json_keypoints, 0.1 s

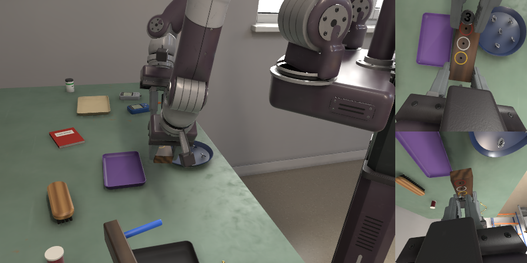R 367 260 155, -29 44 -85, -69 -72 -13, 18. L 315 311 97, 44 -30 -84, -70 -70 -12, 43. Camera -82 858 484, 44 -78 -44, -86 -51 6
{"right": {"points": [401.8, 207.7, 257.0, 379.5, 273.8, 157.6, 353.8, 246.9, 152.6]}, "left": {"points": [262.0, 347.6, 198.1, 292.8, 289.1, 93.1, 337.4, 333.6, 100.5]}}

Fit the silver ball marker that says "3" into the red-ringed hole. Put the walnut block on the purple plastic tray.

{"right": {"points": [401.6, 207.9, 257.3, 376.6, 271.2, 157.4, 356.6, 250.6, 153.5]}, "left": {"points": [262.5, 347.6, 198.3, 298.2, 293.6, 94.2, 333.5, 329.0, 100.1]}}
